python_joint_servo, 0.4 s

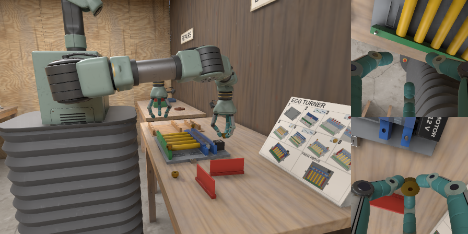R joints 97 1 -108 62 -103 94 -135, 575 22 116, 0 0 -100, 97 -26 0, 20, tips 0 -17 146, 16 10 146, -16 10 146. L joints 89 68 -81 135 -125 118 -12, 340 302 163, 0 0 -100, 78 -63 0, 54, tips 0 35 147, 31 -18 147, -31 -18 147. Torso joints 409. Base. Camera 170 -808 387, 22 95 -21, 97 -23 -2
right.servo_j([1.694, 0.018, -1.880, 1.077, -1.802, 1.634, -2.359])
right.gripper.move(0.020)
right.move_thumb(0.000, -0.017, 0.146)
right.move_index(0.016, 0.010, 0.146)
right.move_middle(-0.016, 0.010, 0.146)
left.servo_j([1.551, 1.189, -1.412, 2.360, -2.173, 2.064, -0.204])
left.gripper.move(0.054)
left.move_thumb(0.000, 0.035, 0.147)
left.move_index(0.031, -0.018, 0.147)
left.move_middle(-0.031, -0.018, 0.147)
torso.move(0.409)
base.move(0.000, 0.000, 0.000)

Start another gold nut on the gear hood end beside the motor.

right.servo_j([1.641, -0.110, -1.882, 1.018, -1.818, 1.603, -2.731])
right.gripper.move(0.005)
right.move_thumb(0.000, -0.007, 0.142)
right.move_index(0.002, 0.002, 0.139)
right.move_middle(-0.004, 0.002, 0.140)
left.servo_j([1.552, 1.188, -1.411, 2.361, -2.172, 2.065, -0.203])
left.move_index(0.030, -0.018, 0.146)
left.move_middle(-0.030, -0.018, 0.147)
